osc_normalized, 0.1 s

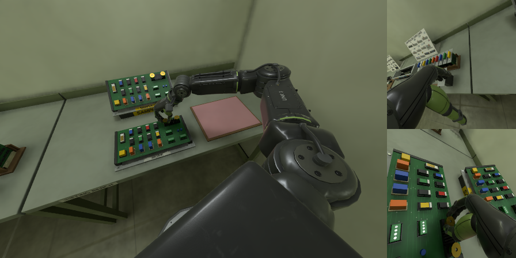R 522 -194 52, -2 0 -100, 79 61 -2, 17, tips 17 30 124, 23 61 125, 6 63 125, -10 41 60, -21 41 54. L 437 380 263, -1 -1 -100, -98 -20 1, 96, tips 15 12 123, 21 -106 124, 4 -106 125, -13 -107 122, -28 -104 102. Base. Head -36 51. Camera 83 -44 522, 51 -38 -77, -59 -80 0

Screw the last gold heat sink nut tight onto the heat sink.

[-0.004, -0.004, -0.001, 0.009, 0.011, -0.211, 0.96, -0.007, -0.019, 0.013, -0.003, 0.012, 0.006, 0.001, 0.007, 0.000, 0.000, 0.007, -0.009, 0.001, -0.002, -0.009, 0.000, 0.000, 0.000, 0.000, 0.000, 0.000, -1.00, 0.000, 0.000, 0.000, 0.000, 0.000, 0.000, 0.000, 0.000, 0.000, 0.000, 0.000, 0.000, 0.000, 0.000, 0.000, 0.000, 0.000, 0.000, 0.000, 0.000]
